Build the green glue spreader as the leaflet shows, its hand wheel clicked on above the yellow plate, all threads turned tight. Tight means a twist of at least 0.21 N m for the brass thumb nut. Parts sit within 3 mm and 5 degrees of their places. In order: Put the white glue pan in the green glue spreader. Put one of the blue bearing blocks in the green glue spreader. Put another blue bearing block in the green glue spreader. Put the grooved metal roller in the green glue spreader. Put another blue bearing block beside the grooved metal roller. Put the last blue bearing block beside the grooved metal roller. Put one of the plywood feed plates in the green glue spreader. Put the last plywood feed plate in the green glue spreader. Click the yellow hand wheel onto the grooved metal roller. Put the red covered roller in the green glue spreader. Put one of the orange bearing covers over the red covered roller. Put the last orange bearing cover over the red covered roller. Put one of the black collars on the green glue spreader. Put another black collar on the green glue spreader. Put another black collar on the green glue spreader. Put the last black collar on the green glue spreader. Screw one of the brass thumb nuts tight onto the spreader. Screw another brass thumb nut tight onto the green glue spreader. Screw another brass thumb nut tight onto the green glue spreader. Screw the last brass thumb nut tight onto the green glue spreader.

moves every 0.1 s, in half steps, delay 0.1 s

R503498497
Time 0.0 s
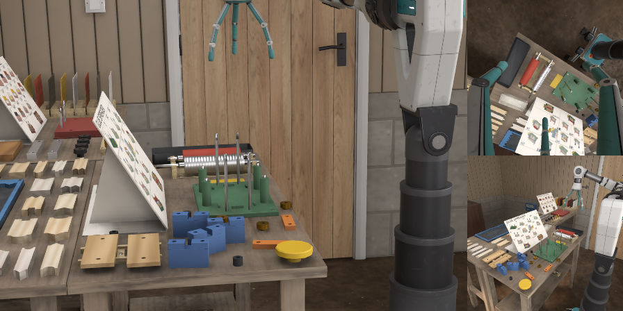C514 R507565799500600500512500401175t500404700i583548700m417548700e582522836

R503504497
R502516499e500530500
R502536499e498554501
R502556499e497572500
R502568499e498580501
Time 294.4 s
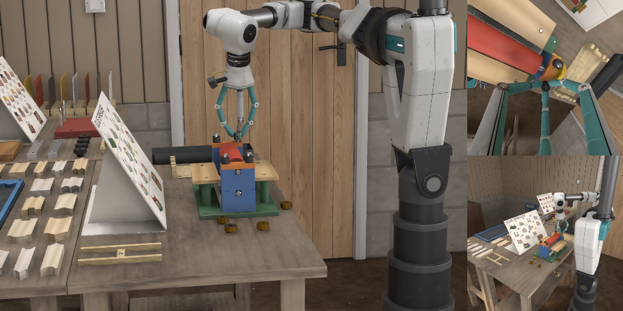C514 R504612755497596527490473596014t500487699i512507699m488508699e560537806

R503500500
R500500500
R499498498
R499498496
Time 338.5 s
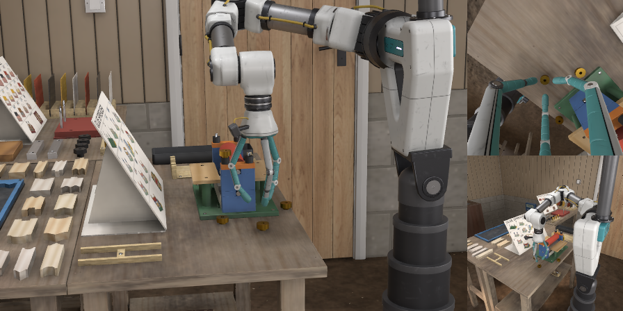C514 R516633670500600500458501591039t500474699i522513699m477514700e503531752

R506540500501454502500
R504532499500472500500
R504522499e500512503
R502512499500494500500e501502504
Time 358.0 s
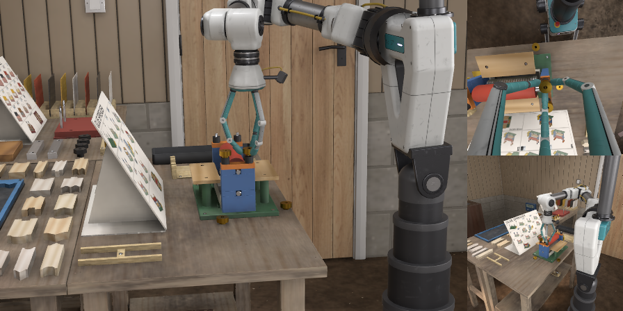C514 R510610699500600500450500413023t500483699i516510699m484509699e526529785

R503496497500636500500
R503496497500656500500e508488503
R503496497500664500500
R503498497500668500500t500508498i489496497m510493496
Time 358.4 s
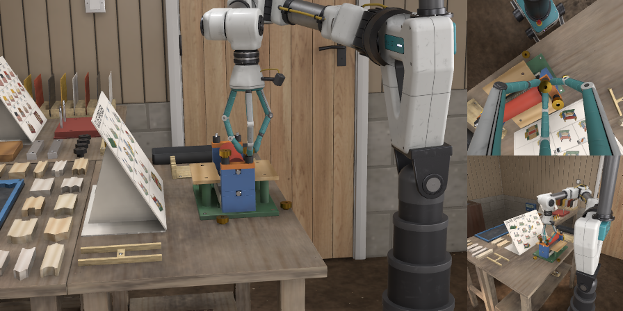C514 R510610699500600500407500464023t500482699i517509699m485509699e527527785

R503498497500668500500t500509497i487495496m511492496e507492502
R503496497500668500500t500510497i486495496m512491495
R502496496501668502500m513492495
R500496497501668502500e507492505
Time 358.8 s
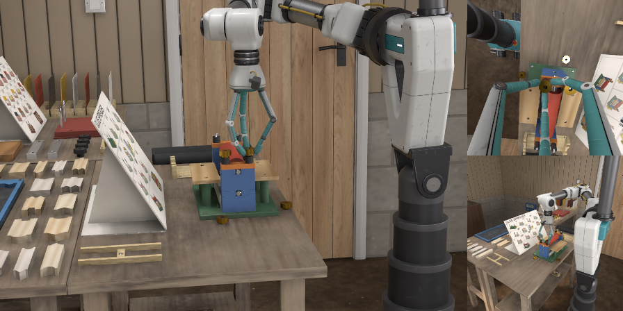C514 R510610699501600500413500550023t500483699i516509699m484508699e527526785

R500496497500666500500
R502496499500666500500e511490506
R502496499500668500500
R502496499501668502500
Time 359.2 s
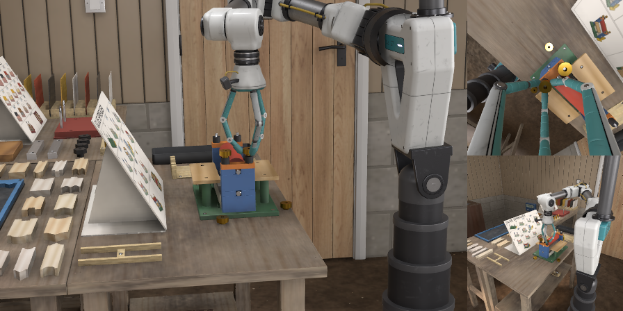C514 R510610699501600500484500599023t500483699i516509699m484508699e527524784

R502496499501668502500e508490506
R502496499501666502500
R502496499500668500500e510488505
R500496500500668500500i488493495
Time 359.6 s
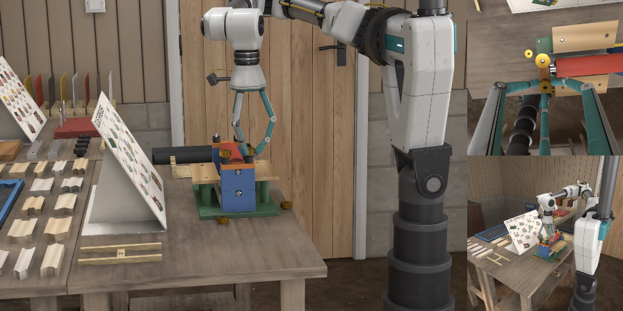C514 R510610698500600500575500567023t500483699i516509699m484508699e527523784

R500496500500668500500e510488505
R503496500500668500500
R503496500500666500500e510486502
R503496500500666500500
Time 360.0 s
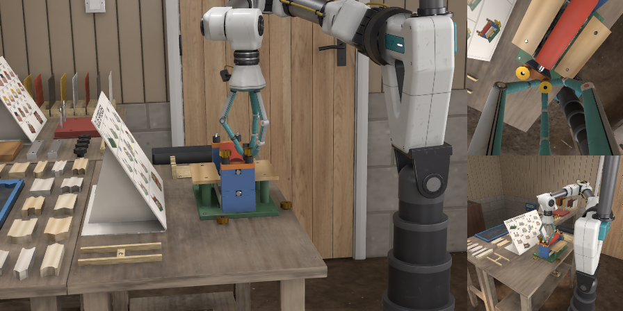C514 R510610698500600500600500494023t500483699i516509699m484508699e528521784

R503496500502666499500
R503496500502668499500e507486502
R503496500502668499500
R504496499500660500500t500507498i490495497m510494497
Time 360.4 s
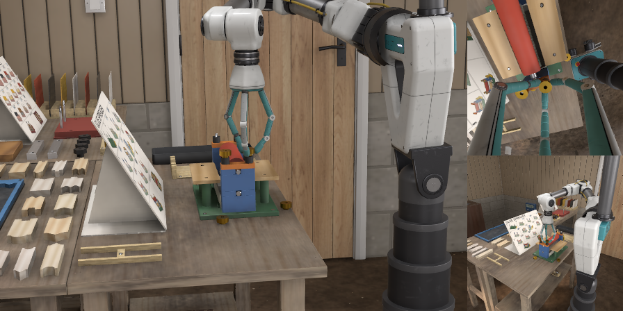C514 R510610699500600500559500419023t500483699i516509699m484508699e528518783

R504496499500620500500t500502499i497498499m503498499
R504498499500566500500t500499500i501500500m499500500
R504498499500484500500t500499500i501501500m499500500e505498503
R503498497500414500500t500498500i501501500m498500500
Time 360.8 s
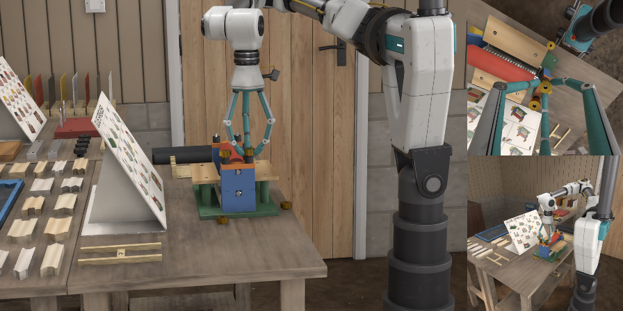C514 R510610699500600500502500400026t500482699i518510699m483510700e529517783

R503498497500366500500t500497500i502501500m498501500
R503498497500344500500
R502498499501336502500m498502500e501518507
R502498499501334502500t500499501m499501500
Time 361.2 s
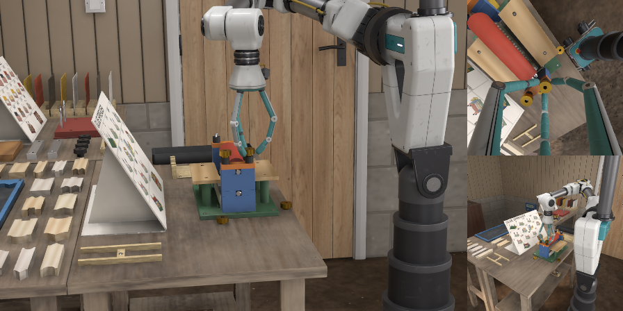C514 R510610699501600500563499422031t500479699i519511699m481510700e528519784

R503498497501334502500t500498501
R503498497500334500500i500501500e504516510
R503498497500334500500
R502498499500332500500
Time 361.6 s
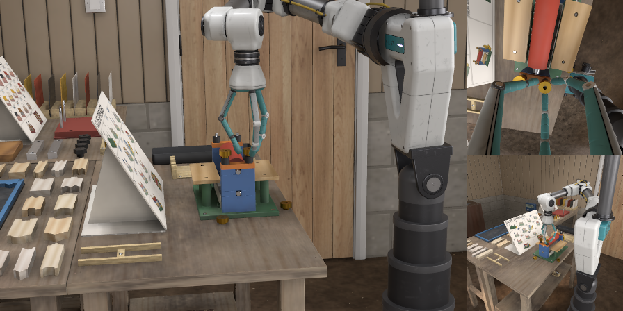C514 R510610699500600500599500511033t500477700i520512699m480511700e528521784

R503498497500332500500e502518509
R502498499500332500500
R502498499500332500500e504512507
R502498499500334500500
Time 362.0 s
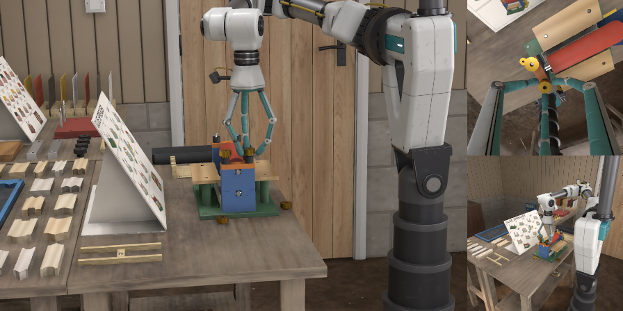C514 R510610699501600500563500578033t500477700i520512699m480511700e527524784

R502498499500334500500e505508509
R503498497500334500500
R503498497500332500500
R503498497500332500500e505516512
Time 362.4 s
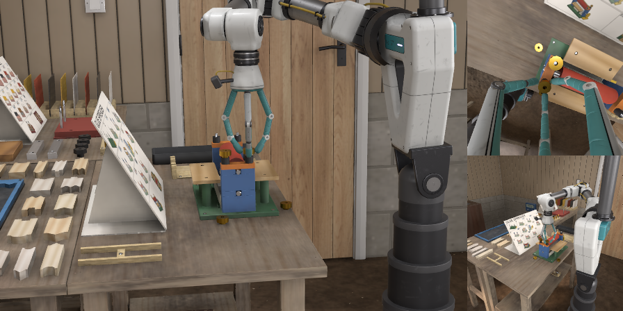C514 R510610699500600500479500598033t500477700i520512699m480511700e527525784

R503498497500332500500
R502496499500332500500e506512510
R503498497500332500500
R502498499500334500500e506512510
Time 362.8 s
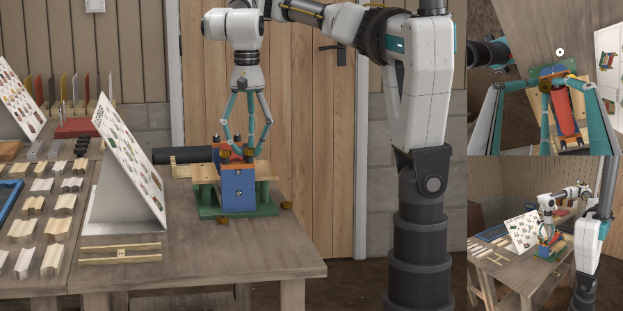C514 R510610699500600500411500545033t500477700i520512699m480511700e527527785

R503498497500334500500
R502498499500334500500e505510506
R503498497500332500500
R502498499500340500500t500503500i498499500m503499500
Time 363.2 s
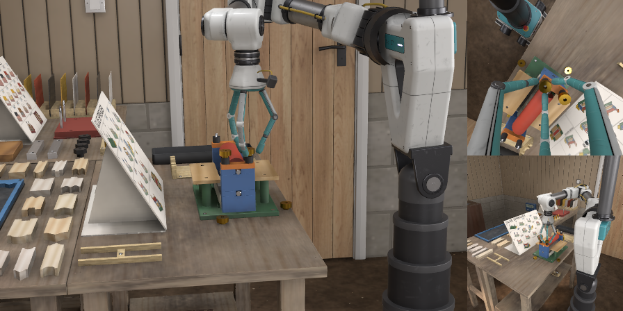C514 R510610699500600500409500459033t500477700i520512699m480511700e527528785

R502496499500380500500t500506500i496497500m505498500
R502498499500428500500m505497500
R503498497t500505500i496498500m504497500
R503498497500488500500t500503499i496497499m505498498
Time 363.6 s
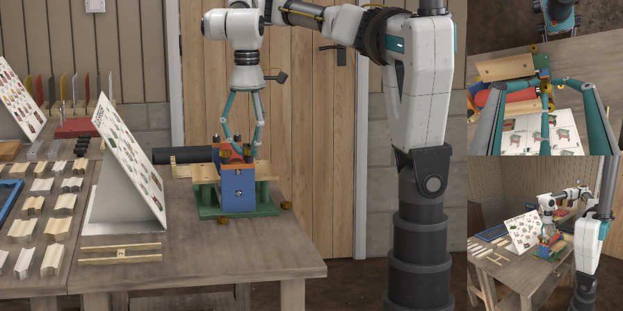C514 R510610699500600500450500414026t500482700i517511700m483509700e526530785

Rt500507497i492493497m510496496
Rt500510496i490491496m513494495
Rt500507498i492493497m510495497
Rt500507498
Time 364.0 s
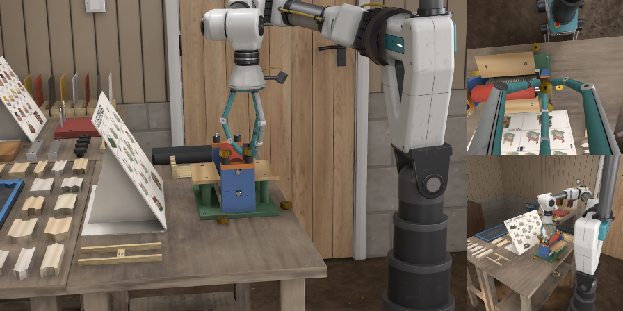C514 R510610699500600500452500412023t500483699i516510699m485509699e527530785

R503498497501508502500i492493497e504494502
R503498497501550502500e504494502
R503498497500598500500
R503498497500636500500e507492505
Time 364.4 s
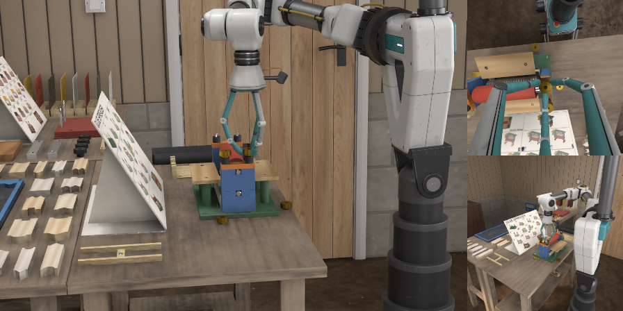C514 R510610699500600500442500418023t500483699i516509699m485510699e526529785

R503498497500656500500
R503496497500664500500
R503496497500666500500i490494497m508493497e508492506
R503496497500668500500t500509497i489494496m510492496
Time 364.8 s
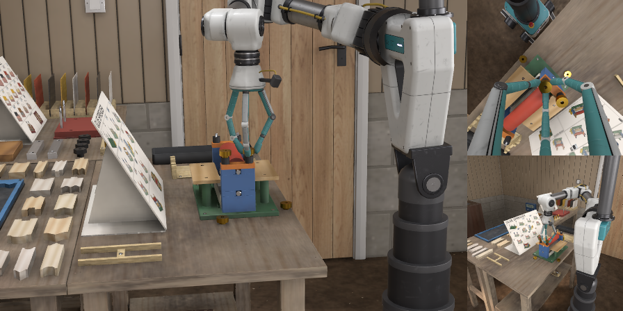C514 R510610699500600500401500485023t500483699i517509699m485510699e526528785

R503498497500668500500t500510497i487493495m511491495e508492506
R503498497500668500500i486493495m511491495
R502496499500668500500m511490495e511492509
R502496499500666500500
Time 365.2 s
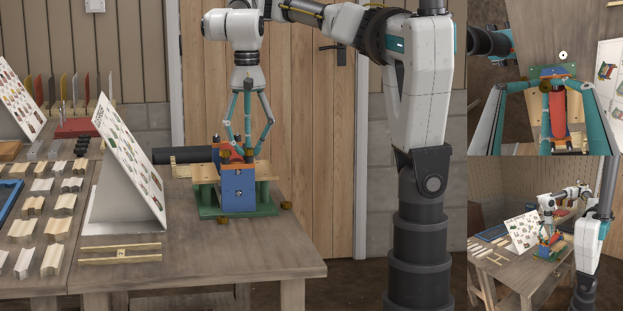C514 R510610699500600500426500568023t500483699i516509699m485509699e527526785

R502496499500666500500e510490505
R502496499500666500500
R502496499500668500500e510490505
R502496499500668500500
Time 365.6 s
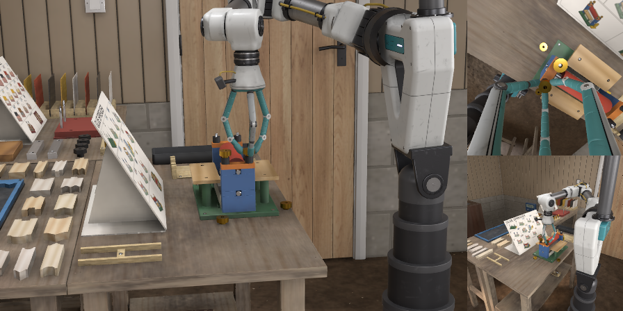C514 R510610699501600500506500600023t500482699i516509699m485508699e527524785

R502496499500668500500e510488505
R502496499500668500500
R502496499500668500500
R502496499500668500500i489492496e508488503
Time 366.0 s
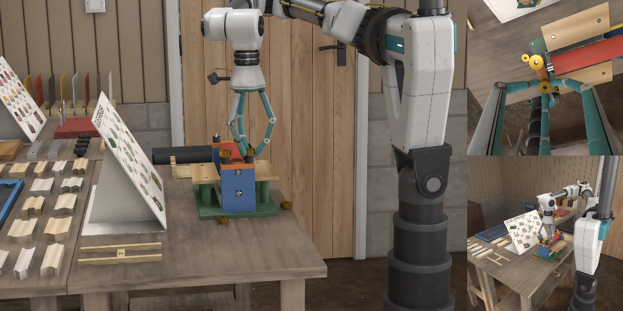C514 R510610699500600499582500558023t500482699i515509699m484508699e528523784

R502496499502668499500
R502496499502668499500
R502496499502668499500e506488500
R502496499500666500500
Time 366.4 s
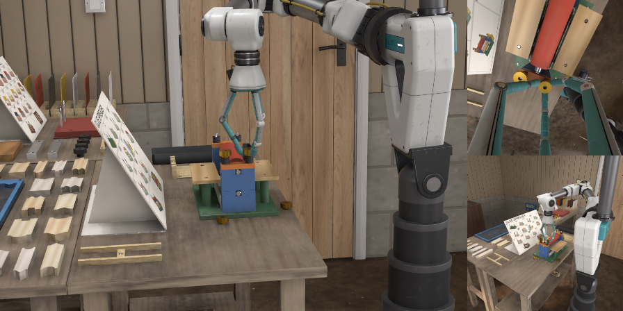C514 R510610699500600500596500473023t500483699i516509699m485509699e528520784

R503496500500666500500e510484502
R504496499500666500500
R503496500500660500500t500508498i491494497m509493497
R503496497500620500500t500503499i497498499m503498499
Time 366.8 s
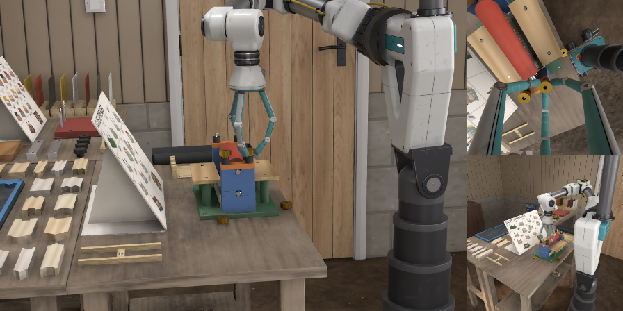C514 R510610699500600500540500408023t500483699i516510699m485509699e528518783

R503498497500566500500t500499500i501500500m499500500
R503498497500484500500t500498500i501500500m499500500e504502505
R503498497500414500500t500498500i501501500m498500500
R502498499500366500500t500498500i502501500m498501500
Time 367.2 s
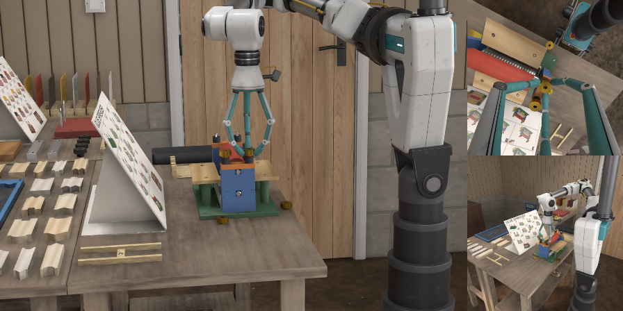C514 R510610699500600500510500400027t500481699i517510699m483510700e528518783

R502498499500344500500t500498500i502501500m498501500e504518510
R502498499501336502500
R503498497501334502500t500498500m499501500
R504498499501334502500m499501500e504516510
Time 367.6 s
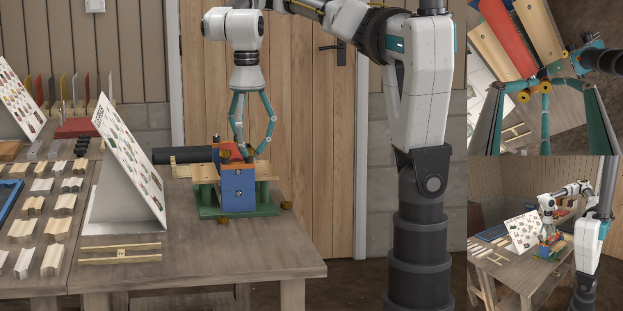C514 R510610699500600500579500438031t500478699i519511700m481511700e528520784

R503498497500334500500
R502498499500332500500e504512507
R502498499500332500500
R502498499500332500500
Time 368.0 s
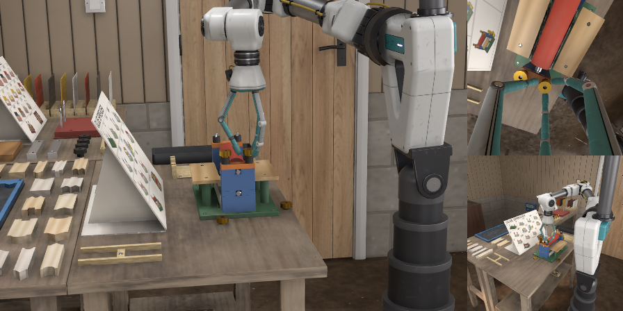C514 R510610699501600500597500522033t500477699i520511700m480512700e528522784

R502498499498334501500e505518509
R503498497498334501500
R503498497498332501500e506512510
R503498497500332500500
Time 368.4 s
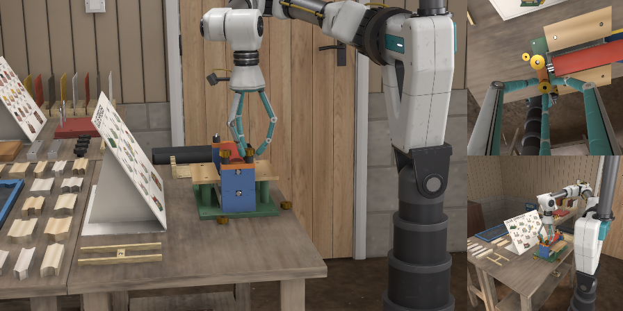C514 R510610699501600499544500590033t500477699i520511700m480512700e527524785

R502498499501332502500
R502498499501332502500e502510506
R503498497500332500500
R503496497500332500500
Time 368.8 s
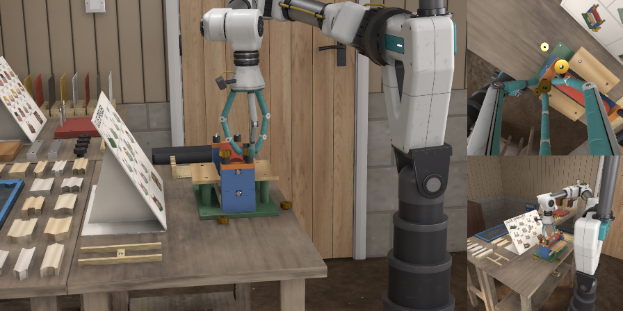C514 R510610699500600500457500590033t500477699i520511700m480512700e527525784

R503498497500332500500e504514507
R502498499500334500500
R502498499500334500500
R503498497500334500500e505512509
